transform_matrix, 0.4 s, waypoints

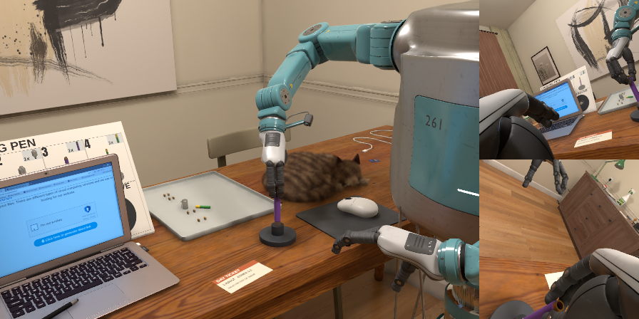R 323 -318 125, -1 0 -100, 59 81 -1, 6, tips 15 35 124, 24 58 125, 7 56 126. L 342 27 113, 12 -66 -74, -61 54 -58, 96, tips 15 12 123, 21 -106 124, 4 -106 125. Base. Camera 823 566 535, -40 -86 -31, -90 43 -4
right matrix: -0.807 0.590 -0.007 0.323 0.590 0.807 -0.002 -0.318 0.005 -0.006 -1.000 0.125; gripper: 0.006; thumb: 0.015 0.035 0.124; index: 0.024 0.058 0.125; middle: 0.007 0.056 0.126
left matrix: -0.784 -0.608 0.122 0.342 -0.522 0.542 -0.659 0.027 0.335 -0.580 -0.742 0.113; gripper: 0.096; thumb: 0.015 0.012 0.123; index: 0.021 -0.106 0.124; middle: 0.004 -0.106 0.125
base: 0.000 0.000 0.000

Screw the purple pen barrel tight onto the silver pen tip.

right matrix: -0.738 0.674 -0.001 0.323 0.674 0.738 -0.002 -0.316 0.000 -0.002 -1.000 0.124; gripper: 0.013; thumb: 0.016 0.032 0.125; index: 0.024 0.062 0.125; middle: 0.007 0.061 0.126
left matrix: -0.784 -0.609 0.122 0.342 -0.523 0.542 -0.658 0.027 0.335 -0.580 -0.743 0.113
